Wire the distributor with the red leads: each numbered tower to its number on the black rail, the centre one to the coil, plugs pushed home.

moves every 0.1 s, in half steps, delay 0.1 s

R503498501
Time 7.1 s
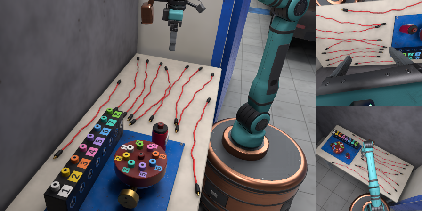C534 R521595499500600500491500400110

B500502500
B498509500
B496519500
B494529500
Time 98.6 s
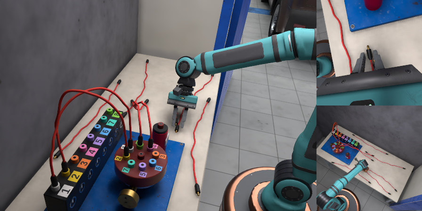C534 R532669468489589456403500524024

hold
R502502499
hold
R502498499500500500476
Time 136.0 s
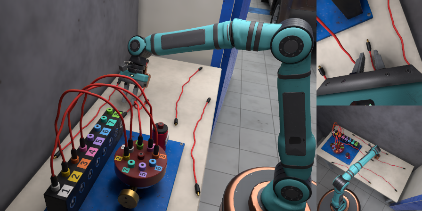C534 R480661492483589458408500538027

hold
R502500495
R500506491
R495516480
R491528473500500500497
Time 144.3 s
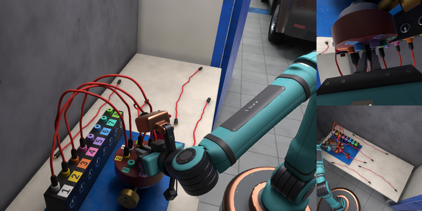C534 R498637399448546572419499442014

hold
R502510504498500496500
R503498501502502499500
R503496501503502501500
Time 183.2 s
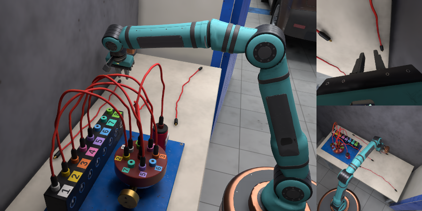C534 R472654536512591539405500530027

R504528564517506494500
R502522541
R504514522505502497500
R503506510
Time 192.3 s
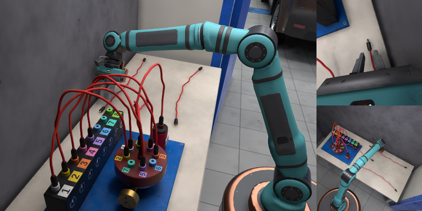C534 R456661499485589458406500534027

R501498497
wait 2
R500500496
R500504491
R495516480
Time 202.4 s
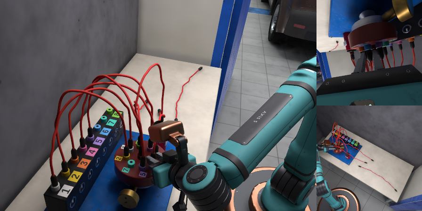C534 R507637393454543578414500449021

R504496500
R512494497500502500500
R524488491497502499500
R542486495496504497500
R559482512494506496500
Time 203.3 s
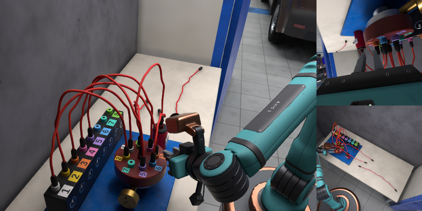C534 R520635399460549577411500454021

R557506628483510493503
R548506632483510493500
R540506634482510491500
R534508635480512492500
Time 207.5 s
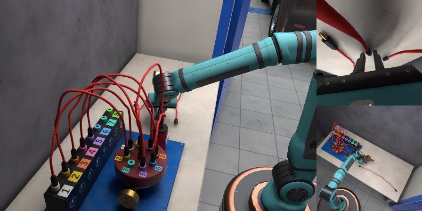C534 R514669495497583555400500495024

hold
R502498499500500500476
hold
hold
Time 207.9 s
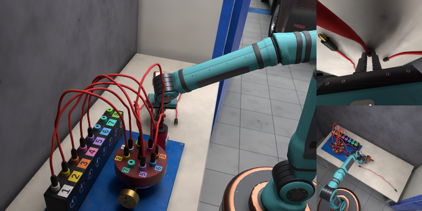C534 R514670495497583555400500495014

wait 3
R500494500
R500490500
R499474498496498502500
R498458496492498502500
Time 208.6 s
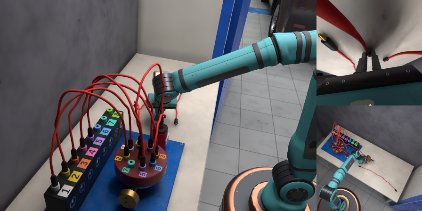C534 R514670495498583555400500495014

R493432490485498501500
R485416483475496499500
R472404474466496499500
R463404465459494498500
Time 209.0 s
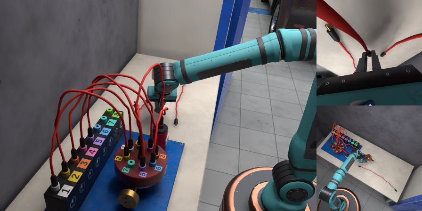C534 R513661494497587549400500493014

R452412454456496497500
R445422445454494496500
R438430436451496495500
R436438431451496495500
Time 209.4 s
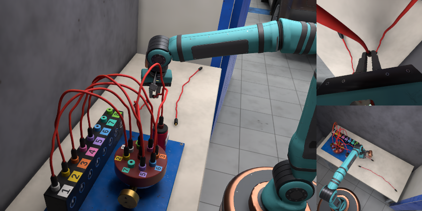C534 R506646487498596526400500491014

R431444426451498495500
R430450423451498495500
R425454418451500495500
R425458414449500496500
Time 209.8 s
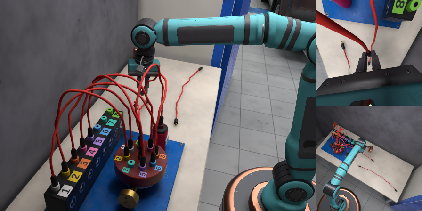C534 R494636475501600499401500489014

R423462408449502496500
R421466405451502495500
R422472402451502495500
R423480399451502495500
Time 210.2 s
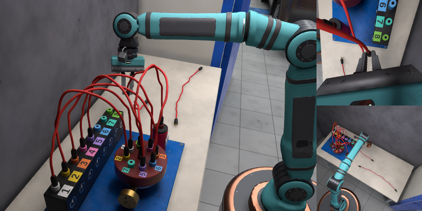C534 R481630460503596471401500489014

R428490397454502496500
R434500394456502497500
R444512398462502496500
R456520408470502497500
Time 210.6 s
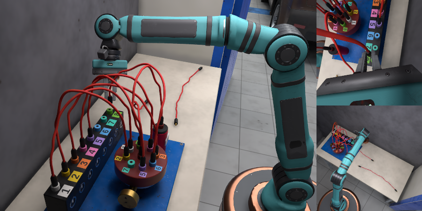C534 R468627443506584447401500489014

R472524427479502497500
R485522445486502498500
R495516467
R498508483
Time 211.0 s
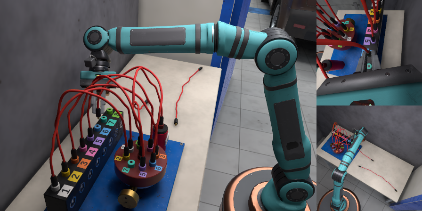C534 R462631430507576435401500490014

R501504493
hold
hold
hold
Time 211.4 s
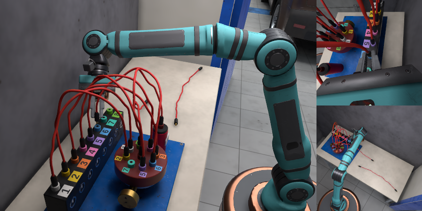C534 R462632428507574434400500490014

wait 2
R503500501
R503504501
R503512501
R502518499
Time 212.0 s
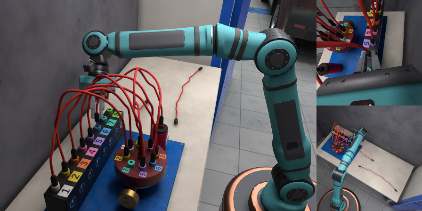C534 R462633428507575434400500490014

R502522499
R502522499
R502520499501500502500
R501524497504500500500
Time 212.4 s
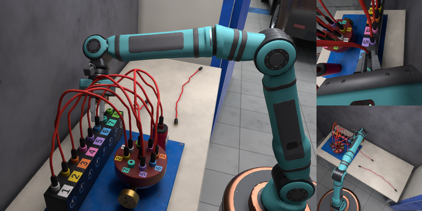C534 R462636428506574433400500491014

R503528496506500499500
R502532495508500498500
R502532495506500499500
R502528495
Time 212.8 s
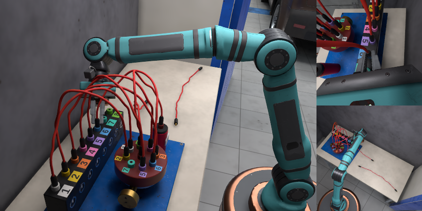C534 R462638428506575434400500491014

hold
hold
hold
R503512496502500499500
R502498499499500498500
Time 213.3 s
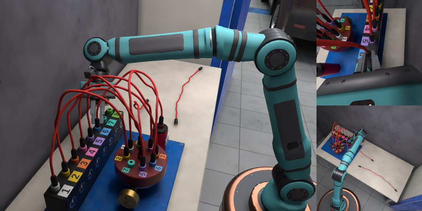C534 R462638428506575434400500491014

R503496501
R503494501500500500500
hold
hold
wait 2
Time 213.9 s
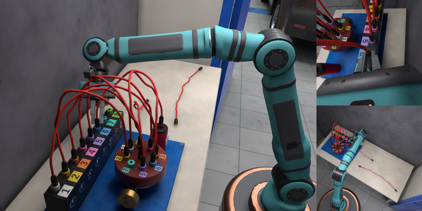C534 R462638428506574433400500491014

R503494501498500501510
R503494501498500501507
hold
R500500500500500500500
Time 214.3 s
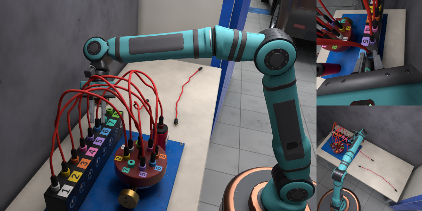C534 R462638428506574433400500491021

R500498500
R501496502
R503488512
R504480527
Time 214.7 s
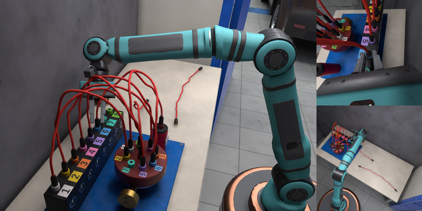C534 R462638428506574433400500491021

R510470548503502501500
R519464571504502500500
R534462590506504499500
R549466603507504501500
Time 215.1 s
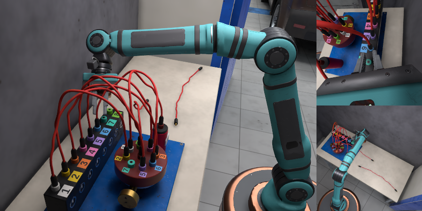C534 R464633436506575434400500492021

R565476608509504500500
R581488605510506502500
R594502599512506501503
R603512590513508500500
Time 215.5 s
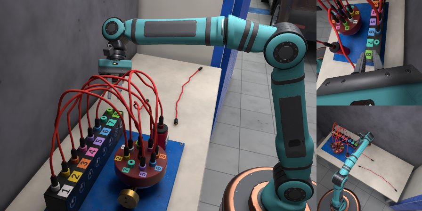C534 R474630454503578437400500495022

R609522583513506500500
R611528575515508499500
R615536569513508500500
R617540564515508499500
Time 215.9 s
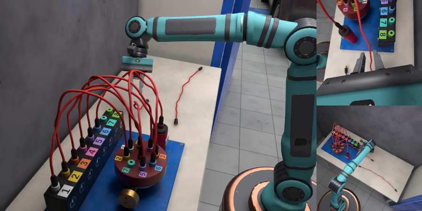C534 R492634468500582443400500499024

R617546559513508500503
R617552555513506498500
R614560547513506498500
R609566543513506498500
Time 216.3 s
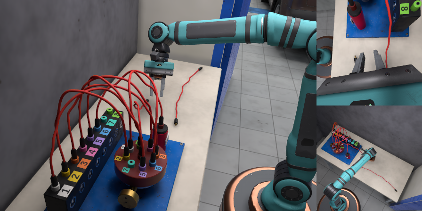C534 R511642479498586449400500504027

R601568534511506499500
R587568529508506498500
R566564522506504499500
R544554514
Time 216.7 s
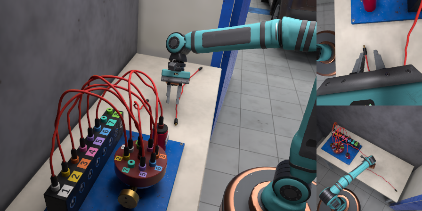C534 R528653485496588453400500508027

R526540508
R514524502504500498500
hold
hold
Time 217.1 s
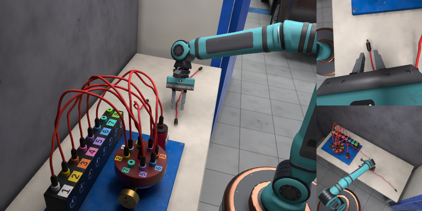C534 R532660486496589455400500508027

hold
hold
R500500496
R500506491
R499516480
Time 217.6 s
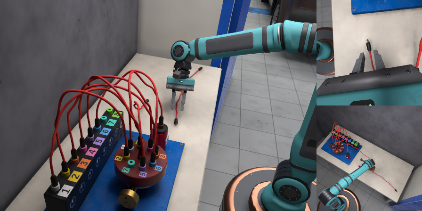C534 R532661486496589455400500508027

R500528471498502501497
R499538465
R500542467
R501536475
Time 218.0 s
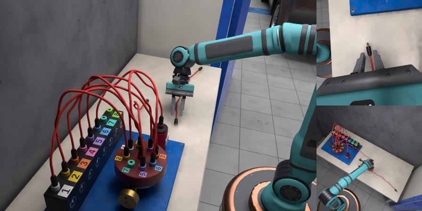C534 R531666482496589455400500509024

R502530486
R501518493
hold
hold
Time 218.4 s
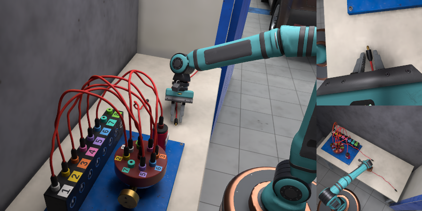C534 R531671479496589455400500509024

hold
R502498499500500500476
hold
hold
hold
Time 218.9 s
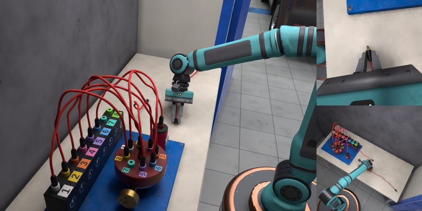C534 R531671479496589455400500509014

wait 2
R502496499
R503492496503500501500
R506480488506500499500
R510466475513498498500
R517452452521496499500
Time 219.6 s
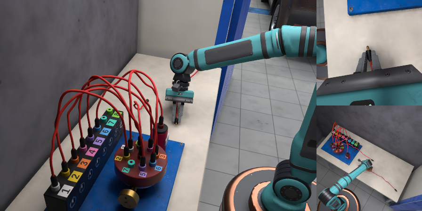C534 R532670478496590456400500509014

R522444430529494500500
R526444406535492499500
R527446390537490498500
R523454382539488499500
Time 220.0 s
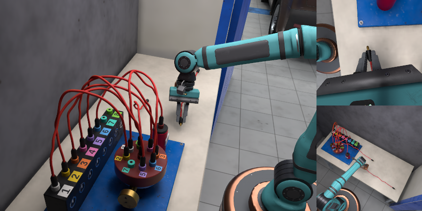C534 R535661466498596472400500506014

R521458381539488499500
R514464380538488502500
R509466380538490502500
R503466381538490502500
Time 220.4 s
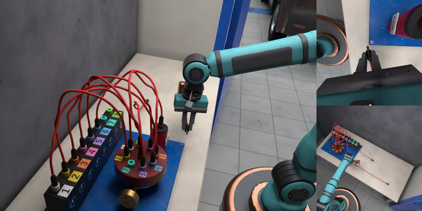C534 R538655447500600496400500499014

R498468381538490502500
R490468378538490502500
R485468376541490502500
R475466374544490503500
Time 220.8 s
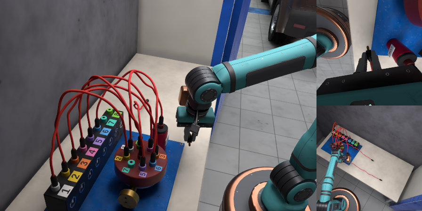C534 R537649427498598519400500493014

R469464375546492504500
R461464377546492504500
R454462380546494504500
R443462385547494506500
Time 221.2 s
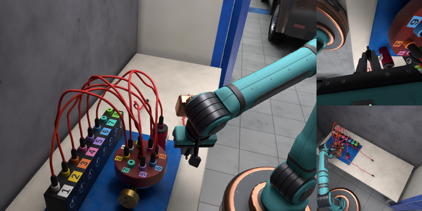C534 R532644406494589544401500488014

R433460392547496506500
R423458404547498506500
R414458417547502506500
R404460438547504506500
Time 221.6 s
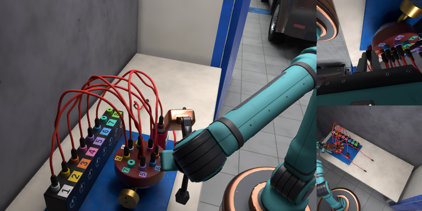C534 R520637387490574567401500486014

R394464464547506506500
R394470496542506504500
R402480527535506503500
R420488550526504503500
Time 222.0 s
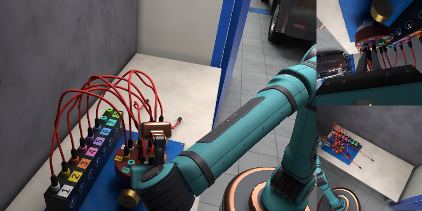C534 R503632381491554584401500489014

R440496560
R461500552507502501500
R478502537
R491502522
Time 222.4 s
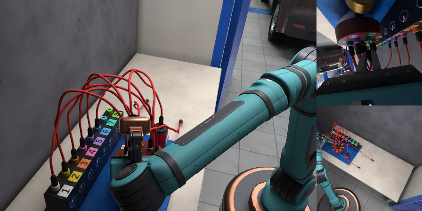C534 R493631389492546588400500491014

R497500512502500499500
hold
hold
hold
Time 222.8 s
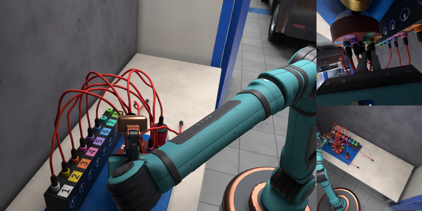C534 R492632391492545589400500491014

hold
hold
R504496503
hold
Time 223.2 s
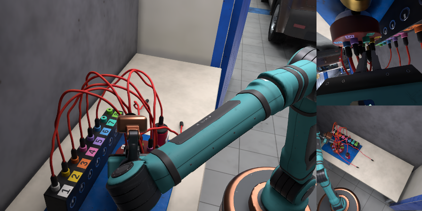C534 R492632391492545589400500491014

R503496505
R502496504
hold
hold
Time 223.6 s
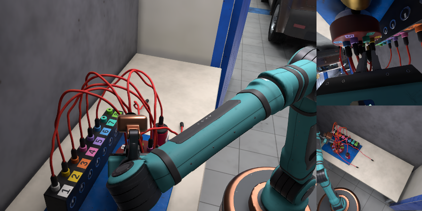C534 R492631391492545589400500491014

hold
R504502503
R504506503
R503516501
R503522501
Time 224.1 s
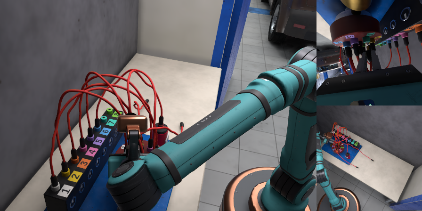C534 R492632391492545589400500491014

R501526502
R502524504498500501500
R503524505494500501500
R502528508493500499500
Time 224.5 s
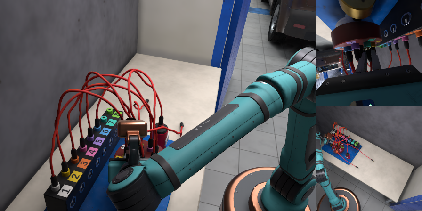C534 R492636391492545589400500491014

R502526508490500498500
R502524508
hold
hold
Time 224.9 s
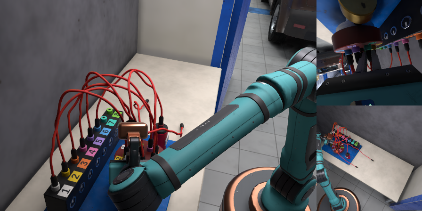C534 R492637391491547588400499490014

hold
hold
R503510505496502497500
R503498501502500499500
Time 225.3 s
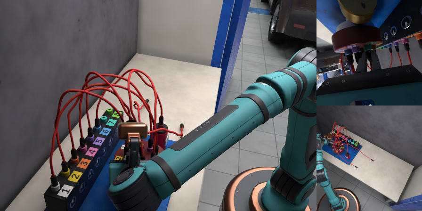C534 R492637391491546588400499490014

R503496501502500499500
hold
hold
hold
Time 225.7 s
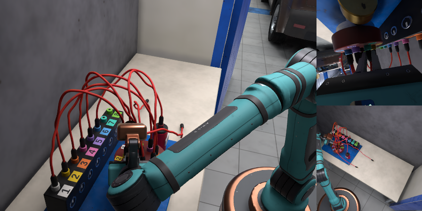C534 R492637391492545589400500491014

R504496503500500500510
R504496503500500500507
hold
hold
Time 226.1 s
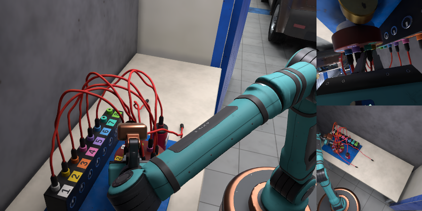C534 R492637391492545589400500491021

R502496499
R501494497
R504492489
R505488478
R511484464
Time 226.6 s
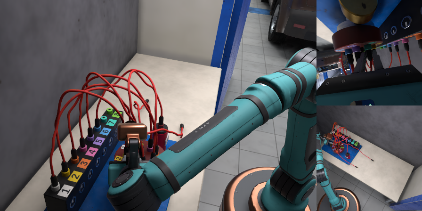C534 R492637390492545589400500490021

R521480452498500501500
R545478454496498500500
R569480464493496499500
R594484488488494499500
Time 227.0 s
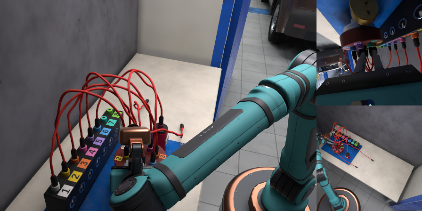C534 R495635383491546589400500490021

R613490513487494500500
R618496539486496498500
R617500559483498497500
R609504579483500497503
